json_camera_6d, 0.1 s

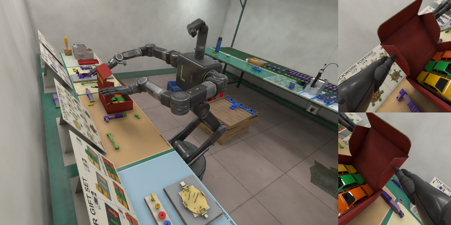R -506 -250 1354, -32 93 17, -47 0 -88, 30, tips 59 103 74, 27 143 97, 4 153 102, -17 145 98, -40 122 85. L -339 -78 1131, -54 72 44, 84 39 38, 31, tips 58 -103 74, 27 -143 97, 4 -153 102, -18 -145 98, -40 -123 85. Base. Camera 720, 12 -83 -54
{"right": {"position": [-0.506, -0.250, 1.354], "rotation": [0.823, 0.366, -0.433, -0.466, 0.001, -0.885], "gripper": 0.030, "thumb": [0.059, 0.103, 0.074], "index": [0.027, 0.143, 0.097], "middle": [0.004, 0.153, 0.102], "ring": [-0.017, 0.145, 0.098], "little": [-0.040, 0.122, 0.085]}, "left": {"position": [-0.339, -0.078, 1.131], "rotation": [-0.098, -0.574, 0.813, 0.837, 0.394, 0.379], "gripper": 0.031, "thumb": [0.058, -0.103, 0.074], "index": [0.027, -0.143, 0.097], "middle": [0.004, -0.153, 0.102], "ring": [-0.018, -0.145, 0.098], "little": [-0.040, -0.123, 0.085]}, "base": [0.000, 0.000, 0.000]}

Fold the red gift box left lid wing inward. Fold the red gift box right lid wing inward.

{"right": {"position": [-0.514, -0.246, 1.348], "rotation": [0.912, 0.287, -0.294, -0.324, 0.061, -0.944], "gripper": 0.032, "thumb": [0.061, 0.101, 0.075], "index": [0.027, 0.143, 0.097], "middle": [0.004, 0.154, 0.102], "ring": [-0.018, 0.144, 0.098], "little": [-0.040, 0.122, 0.085]}, "left": {"position": [-0.348, -0.076, 1.127], "rotation": [0.085, -0.563, 0.822, 0.843, 0.481, 0.242], "gripper": 0.032, "thumb": [0.059, -0.102, 0.074], "index": [0.027, -0.143, 0.097], "middle": [0.004, -0.153, 0.102], "ring": [-0.018, -0.144, 0.098], "little": [-0.039, -0.123, 0.085]}, "base": [0.000, 0.000, 0.000]}
